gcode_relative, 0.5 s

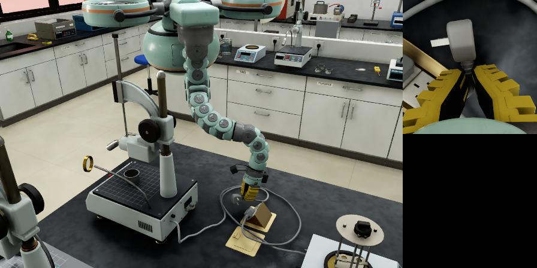R 491 133 44, 6 -27 -96, -100 1 -6, 3. Camera 1485 -333 879, -86 24 -46, 28 96 -1

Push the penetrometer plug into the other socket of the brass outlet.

G91 G1 X3.9 Y-0.2 Z11.7 A1.9 B12.3 C23.5 S0.0
